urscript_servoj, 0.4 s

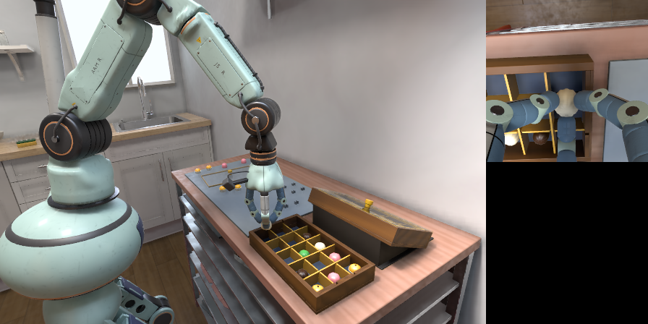R joints 41 28 111 9 36 -104, 333 -302 79, -1 1 -100, 56 83 0, 17, tips 0 -17 146, 14 8 147, -14 8 147. Torso joints 279. Base. Camera 28 -789 425, 44 84 -32, 87 -48 -8
servoj([0.7113, 0.4967, 1.9368, 0.1507, 0.6236, -1.8090])
rq_move(225)
set_thumb([0.000, -0.017, 0.146])
set_index([0.014, 0.008, 0.147])
set_middle([-0.014, 0.008, 0.147])
set_torso([0.279])
set_base([0.000, 0.000, 0.0000])

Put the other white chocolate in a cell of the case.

servoj([0.8377, 0.6180, 1.7401, 0.1526, 0.7052, -1.9722])
rq_move(252)
set_thumb([0.000, -0.012, 0.144])
set_index([0.007, 0.004, 0.143])
set_middle([-0.007, 0.004, 0.143])
